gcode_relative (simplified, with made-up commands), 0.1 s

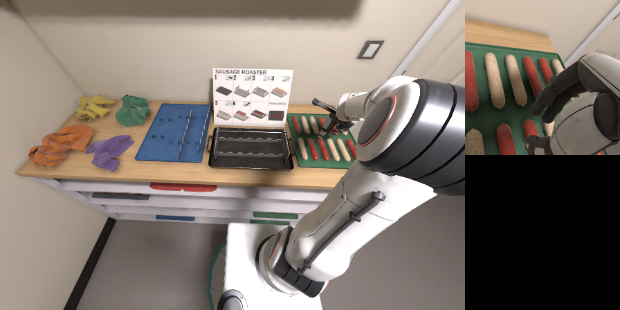R 608 -259 959, 7 5 -100, 78 -62 2, 30, tips 21 41 177, 34 92 178, 9 92 178, -14 57 94, -30 55 85. Base. Head 3 53. Camera 15 159 1535, 60 3 -80, 5 -100 0

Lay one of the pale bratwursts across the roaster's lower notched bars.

G91 G1 X10.6 Y-14.7 Z-2.6 A0.2 B-0.3 C-4.1 S30.1
